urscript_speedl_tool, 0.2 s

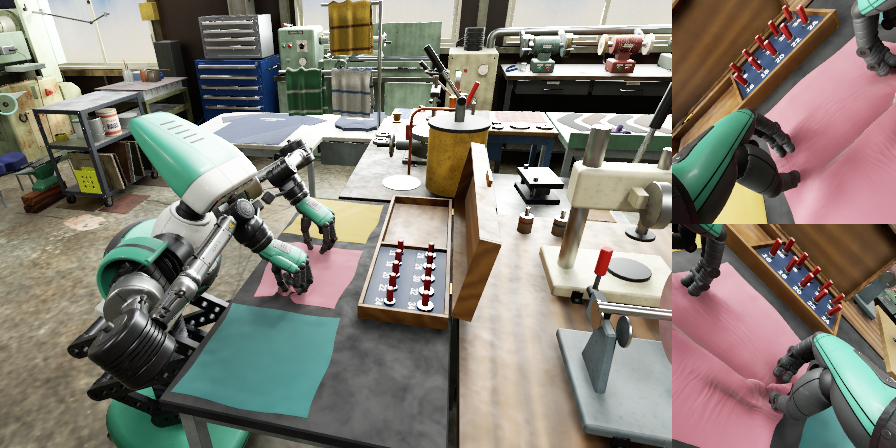R -116 591 796, 1 100 0, 100 -1 -8, 18, tips 15 25 124, 24 58 125, 7 57 126, -10 40 66, -21 39 60. L -65 591 971, 0 100 -1, -91 1 41, 23, tips 15 -21 125, 23 -58 125, 7 -60 126, -10 -40 66, -22 -39 60. Base. Camera 606, -2 47 88, 100 3 0

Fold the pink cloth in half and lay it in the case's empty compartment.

speedl(in_tool([0.000, 0.000, 0.000, 0.00, 0.00, 0.00]), a=5) # right
rq_move(214) # right
set_thumb([0.000, 0.000, 0.000]) # right
set_index([0.000, -0.015, 0.000]) # right
set_middle([0.000, 0.010, -0.002]) # right
set_ring([0.000, 0.000, 0.000]) # right
set_little([0.000, 0.000, 0.000]) # right
speedl(in_tool([0.001, -0.002, -0.006, 0.00, 0.00, 0.00]), a=5) # left
rq_move(209) # left
set_thumb([0.000, 0.000, 0.000]) # left
set_index([0.000, 0.016, 0.000]) # left
set_middle([0.000, -0.008, 0.002]) # left
set_ring([0.000, 0.000, 0.000]) # left
set_little([0.000, 0.000, 0.000]) # left
set_base([0.000, 0.000, 0.00])
